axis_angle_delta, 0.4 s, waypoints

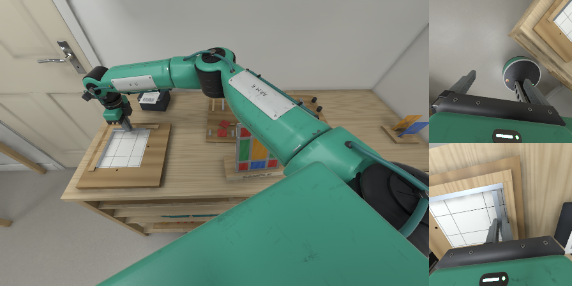R 699 60 55, 0 0 -100, 89 -45 0, 9. L 384 402 274, 0 0 -100, 0 -100 0, 110. Base. Head -28 52. Camera 122 -33 549, 54 -29 -79, -47 -88 0

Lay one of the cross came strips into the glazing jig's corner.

right position: -0.1 -0.2 -0.4; gripper: 0.0
left position: 0.0 0.0 0.0; rotation: 0.69 -0.72 -0.07 0.1
base: 0.0 0.0 0.0
